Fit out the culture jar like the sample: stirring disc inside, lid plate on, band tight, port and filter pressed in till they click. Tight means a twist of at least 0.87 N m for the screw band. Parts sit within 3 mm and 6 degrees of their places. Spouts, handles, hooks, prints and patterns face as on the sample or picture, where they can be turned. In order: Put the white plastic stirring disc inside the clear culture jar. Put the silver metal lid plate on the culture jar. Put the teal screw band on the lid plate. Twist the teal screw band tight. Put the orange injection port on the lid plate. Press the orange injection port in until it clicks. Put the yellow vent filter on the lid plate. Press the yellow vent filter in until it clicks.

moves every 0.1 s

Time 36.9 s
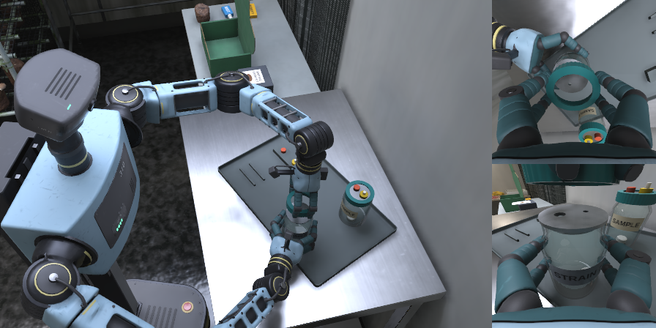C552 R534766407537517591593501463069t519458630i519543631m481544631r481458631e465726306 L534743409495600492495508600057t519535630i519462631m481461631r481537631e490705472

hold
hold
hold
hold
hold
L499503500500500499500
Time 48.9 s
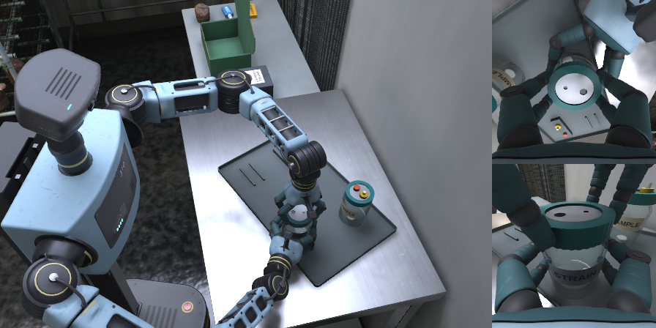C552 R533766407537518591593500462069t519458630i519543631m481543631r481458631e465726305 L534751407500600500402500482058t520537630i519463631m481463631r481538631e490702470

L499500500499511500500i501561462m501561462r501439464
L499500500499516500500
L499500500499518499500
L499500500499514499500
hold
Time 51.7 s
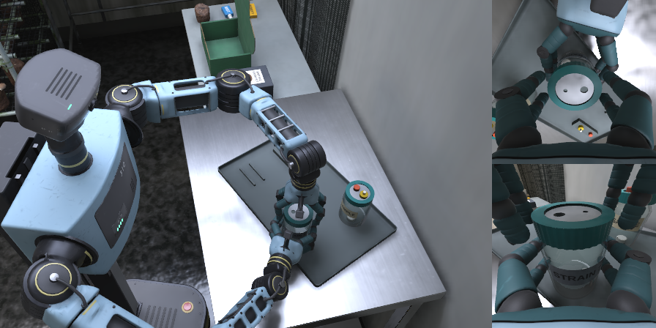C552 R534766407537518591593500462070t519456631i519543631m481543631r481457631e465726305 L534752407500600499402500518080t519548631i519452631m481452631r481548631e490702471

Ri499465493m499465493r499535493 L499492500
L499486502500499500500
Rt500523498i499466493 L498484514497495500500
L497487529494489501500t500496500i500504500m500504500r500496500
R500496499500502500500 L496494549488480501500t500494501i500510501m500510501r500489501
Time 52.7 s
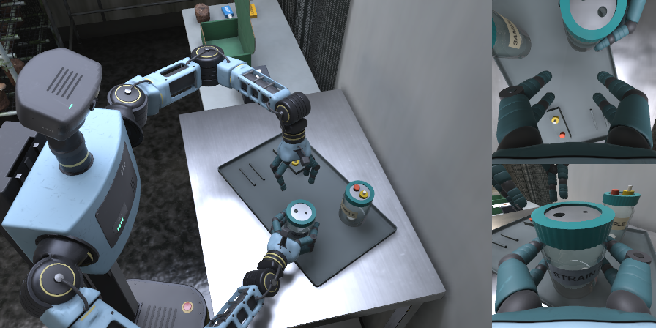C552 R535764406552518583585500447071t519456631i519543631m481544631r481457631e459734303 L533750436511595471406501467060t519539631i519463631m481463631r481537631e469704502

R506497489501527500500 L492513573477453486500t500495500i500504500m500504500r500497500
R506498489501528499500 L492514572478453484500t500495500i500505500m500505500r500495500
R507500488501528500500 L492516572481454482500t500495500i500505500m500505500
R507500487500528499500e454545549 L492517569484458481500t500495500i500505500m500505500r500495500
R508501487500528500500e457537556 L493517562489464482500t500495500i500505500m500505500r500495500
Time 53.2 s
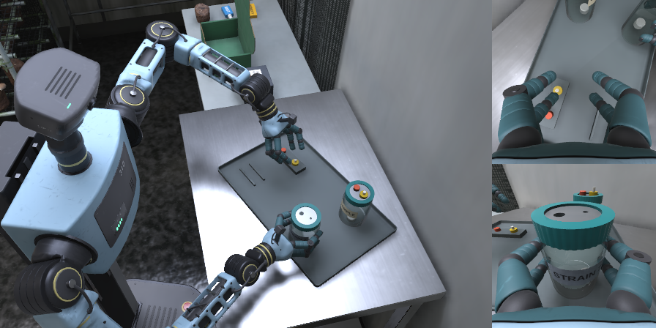C552 R539764403578517560561500421071t519456631i519543631m481544631r481457631e442755315 L531756464551579465444500417049t519533631i519468631m481468631r481532631e437696518

R507501488500528499500e459529562 L494517553492472485500t500490500i500505500m500505500r500495500
R507501490500526500500e463521562 L495517538495481489500t500495500i500505500m500505500r500495500
R505502492500523500500e470513557 L496515525497488492500t500495500i500505500m500505500r500495500
R503503494500516500500 L497511513t500497500i500505500m500505500r500495500
R500505497 L498505505499497498500t500497499i500504499m500504499
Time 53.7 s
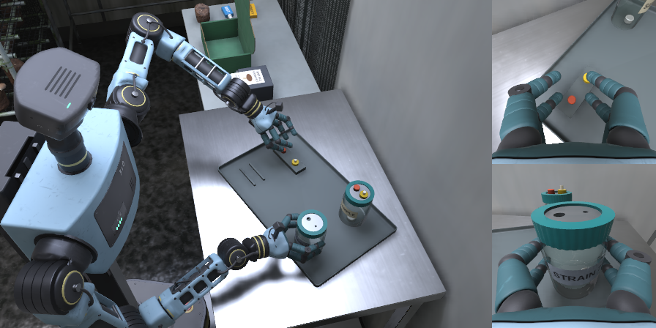C552 R542765398593518532533499406071t519456631i519543631m481543631r481457631e429763335 L531762480570567476468499405033t519524631i519475631m481475631r481525631e428692518

Lt500490497i500514496m500514496r500486496
L499499499500499500500t500496499i500506499m500505499r500495499
Lt500491498i500514496m500514496r500486496
Lt500505502i500495502m500494502r500506502
Li500493502
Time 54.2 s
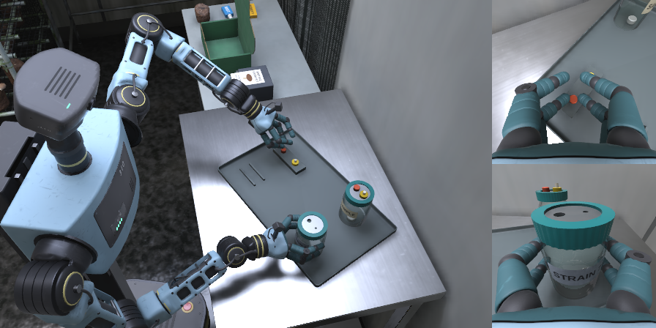C552 R542766398594517529530499405071t519456631i519543631m481543631r481457631e427763338 L531763481571567477470499405013t519516629i519486629m481486628r481514628e428692518

hold
L499500499t500505500i500493501m500493501r500506501
L499501499t500503500
L499503500
L499505500m500499500
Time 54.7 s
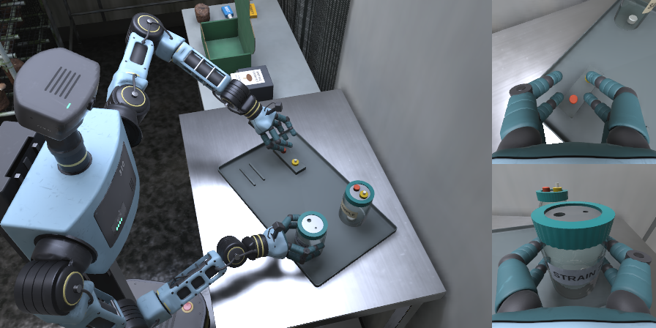C552 R542766398594517529530499405071t519456631i519543631m481543631r481457631e427763338 L531763481571567477470499405032t519524631i519476631m481476631r481524631e428692518

L499506499r500501500
L499507499
L498505499
L498504499
L498502499
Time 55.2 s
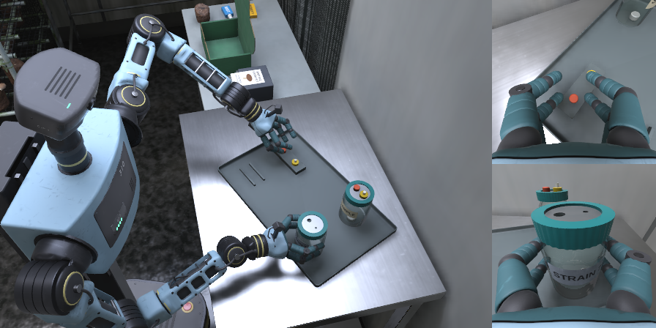C552 R542766398594518529530499405071t519456631i519543631m481543631r481457631e427763338 L531766481571567477470499405033t519524631i519475631m481475631r481524631e429693518

hold
hold
L499500499
hold
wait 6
L499503498501500500500
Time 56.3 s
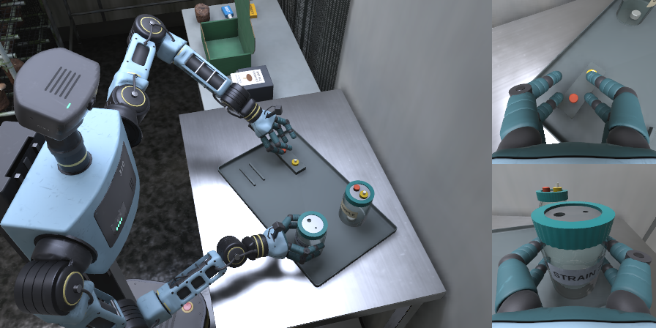C552 R542766398594518529530499405071t519456631i519543631m481544631r481457631e427763338 L531767481571567477470499405033t519524631i519475631m481475631r481524631e429693518

L500507498
L500510498501501500500
L500511498t500494500i500506500m500506500r500494500
L499509499t500488500i500512500m500512500r500488500
Lt500495500i500504500m500504500r500496500
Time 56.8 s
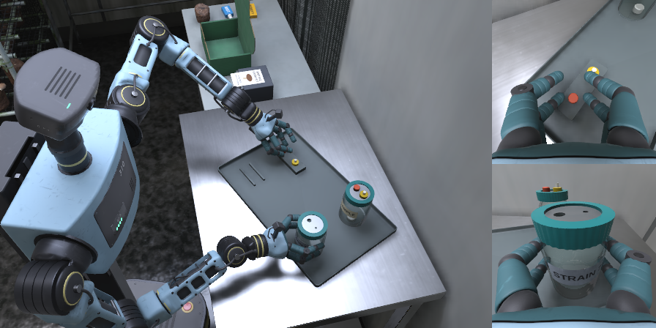C552 R542766398594518529530499405071t519456631i519543631m481544631r481457631e427763338 L531770481571567477469500405023t519519631i519480631m481480631r481520631e431695518

L499502499t500496499i500507498m500507498r500493498
Lt500494498i500511497m500511497r500489497
Lt500493498i500511497m500511497r500489497
hold
hold
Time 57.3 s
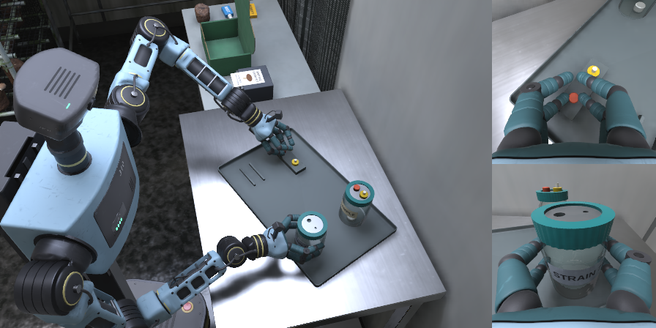C552 R542766398594517529530499405071t519456631i519543631m481544631r481457631e427763338 L531771481571567477469500405002t519510629i519492628m481485630r481514630e431695518

hold
hold
L499494499
L499487498
L500479493500501500500
L500473485500503500500
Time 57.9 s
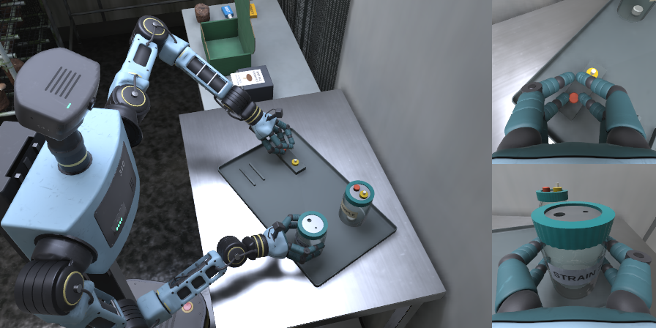C552 R542766398594518529530499405071t519456631i519543631m481544631r481457631e427763338 L531768480570567477469500405000t519510629i519493628m481486630r481514630e430694518

L502470470500506499500
L503469455500509499500
L505469443500513499500
L505471437500515499500
L506472434500517500500
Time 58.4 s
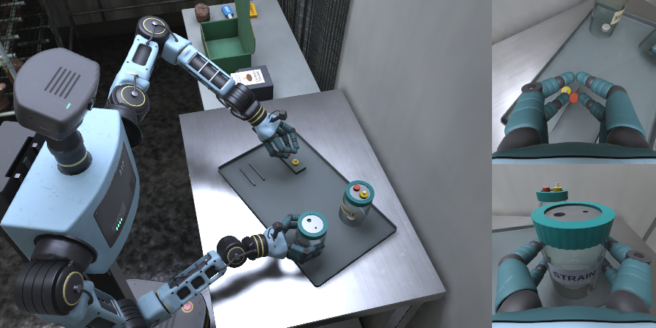C552 R542766398594517529530499405071t519456631i519543631m481544631r481457631e427763338 L533757464568567469458500409000t519510629i519494628m481486630r481514631e433695518

L506474432499519500500
L506475432499520500500
L506476431499520499500
L506477431499520499500e544514486
L506478431499520499500e547512481
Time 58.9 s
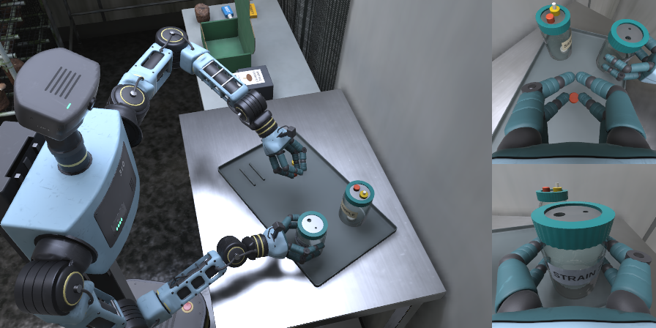C552 R542766398594518529530499405071t519456631i519543631m481544631r481457631e427763338 L535747437557566452436500423000t519510629i519494628m481486630r481514631e448702515

L506479430499519499500e549510477
L506481431500517500500e549512473
L505483434499514500500e546510471
L504487441499512499500e540509471
L502494455499508499500
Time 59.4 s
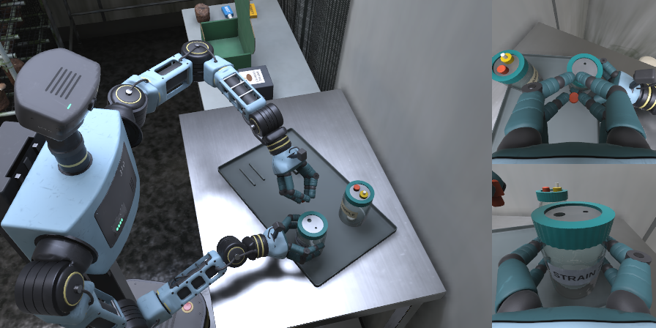C552 R542766398594518529530499405071t519456631i519543631m481544631r481457631e427763338 L538740411545566440420499439000t519510629i519494628m481486630r481514631e466705504

L501500469500505499500
L500502483
hold
hold
hold
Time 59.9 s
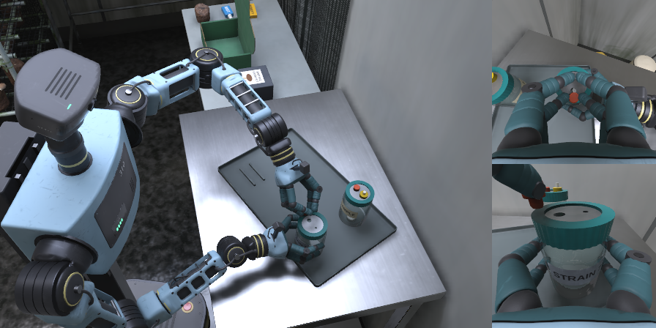C552 R542766398594518529530499405071t519456631i519543631m481544631r481457631e427763338 L538741403543566438418500443000t519510629i519494628m481486630r481514631e471707500

hold
L502500495500500501500
L504500492
L506501490500501502500
L506502490
L505503492
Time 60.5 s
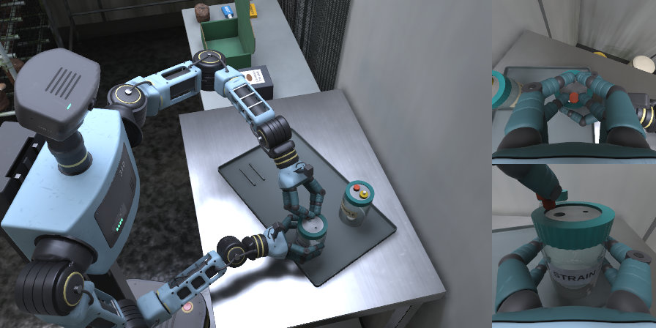C552 R542766398594518529530499405071t519456631i519543631m481544631r481457631e427763338 L540741401541566438418498444000t519510629i519494628m481486630r481514631e474708498

L502504494
L500505497
L499505498
hold
hold
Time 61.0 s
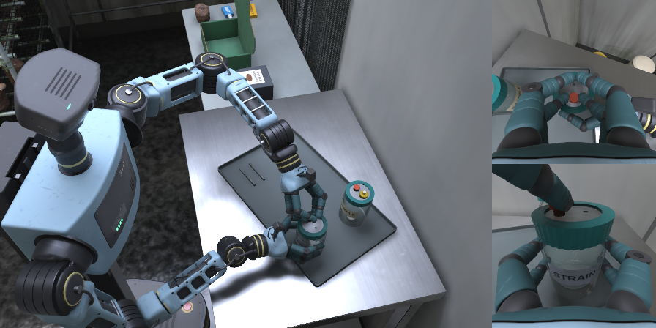C552 R542766398594518529530499405071t519456631i519543631m481544631r481457631e427763338 L541743399541566438417498444000t519510629i519494628m481486630r481514631e475708496

hold
hold
L498500499t500501500i500499500m500507497r500493497
Lt500505501i500494502m500502499r500498499
Lt500508502i500489503m500497500r500504500
L499500499t500509502i500488503m500495501r500505501
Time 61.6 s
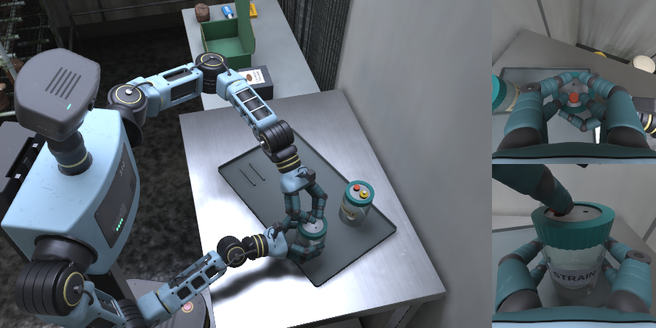C552 R542766398594517529530499405071t519456631i519543631m481544631r481457631e427763338 L541744399541566438417498444009t519514630i519489629m481485630r481515631e474709496

Lm500495501r500505501
hold
Lm500498500
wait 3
L498497499
L498494499
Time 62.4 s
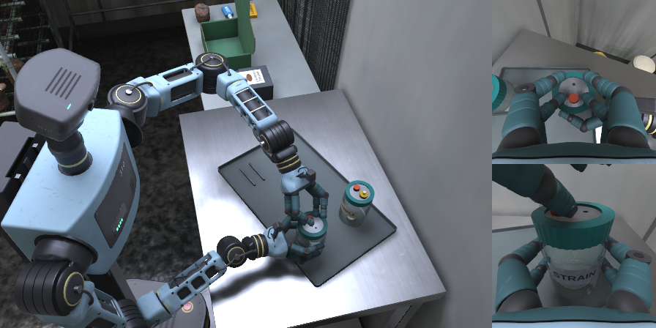C552 R542766398594518529530499405071t519456631i519543631m481544631r481457631e427763338 L541744399541566438417498444023t519520631i519481631m481480631r481520631e475709496

L499491499501500499500
L499490499
L499491499t500495500i500505500m500505500r500494500
L499494499501500499500
Lt500495500i500505500m500505500r500494500
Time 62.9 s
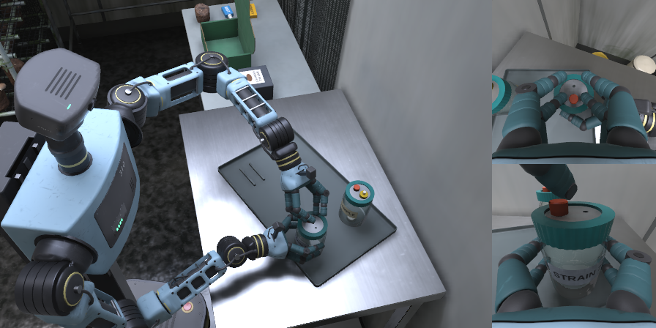C552 R542766398594517529530499405071t519456631i519543631m481544631r481457631e427763338 L541741399542567438417499444017t519517631i519484631m481483631r481517632e475708496

L499499499t500495500i500505500m500505500r500494500
Lt500495500i500505500m500505500r500494500
Lt500495500i500505500m500505500r500494500
L498502500t500495500i500505500m500505500r500494500
L498505499t500495500i500505500m500505500r500494500
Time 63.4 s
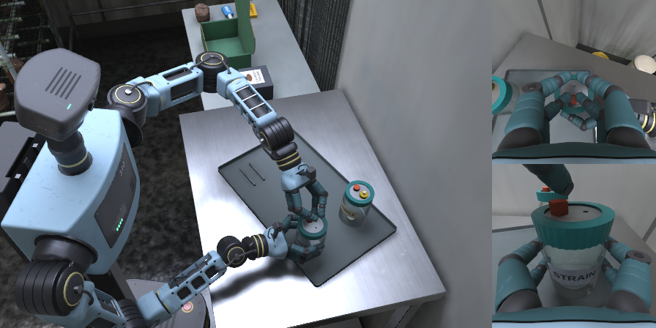C552 R542766398594518529530499405071t519456631i519543631m481544631r481457631e427763338 L541741399542567438417500444003t519509631i519490631m481489631r481509632e475708496

L498508499t500495500i500505500m500505500
L499510499i500504500m500505500
L499511499t500496498i500507497m500506497r500493496
L499513500t500495497i500508496m500508496r500492496
R499499499 L499514500t500496498i500507497m500506497r500493497
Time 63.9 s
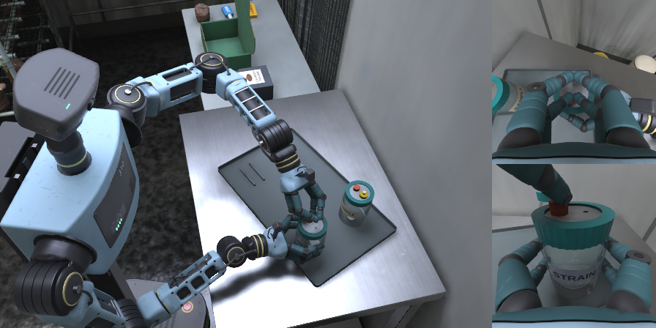C552 R542766398594518529530500405071t519457631i519543631m481544631r481457631e427763339 L541742399542566438417500444000t519506631i519494631m481492631r481506631e475708496

L499514500r500492498
hold
Li500506498
hold
Li500505497m500507498
L500512500
L500506501t500497498
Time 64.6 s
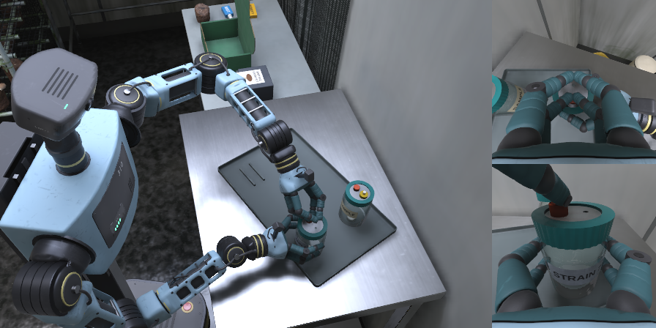C552 R542766398594518529530500405071t519456631i519543631m481543631r481456631e428763339 L541743399542566438417500444000t519506631i519493631m481491631r481505631e475709496

L500499502i500505498
L500492510501498501500
L499487520500496501500t500498499r500493497
L498491538500492500500t500502500i500500499m500502499r500497498
L497499555500488500500t500505500i500496499m500497500r500500497
